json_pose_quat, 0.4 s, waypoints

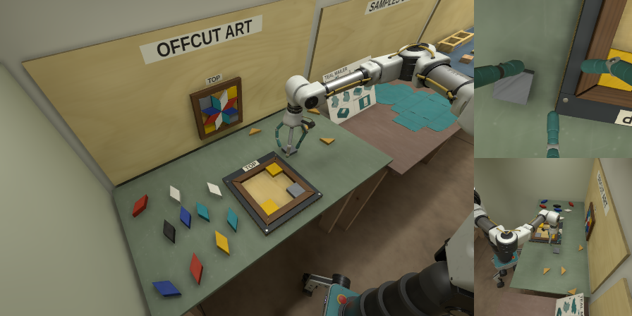R 522 -382 77, -1 5 -100, 73 68 3, 74, tips 0 -44 199, 38 21 200, -37 22 200. Base. Camera 379 344 788, 34 -60 -73, -89 -45 -5
{"arm": {"position": [0.522, -0.382, 0.077], "rotation": [0.013, -0.400, -0.916, -0.020], "gripper": 0.074, "thumb": [0.000, -0.044, 0.199], "index": [0.038, 0.021, 0.200], "middle": [-0.037, 0.022, 0.200]}, "base": [0.000, 0.000, 0.000]}

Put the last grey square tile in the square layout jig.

{"arm": {"position": [0.526, -0.440, 0.051], "rotation": [0.003, -0.404, -0.915, -0.002]}, "base": [0.000, -0.001, 0.000]}
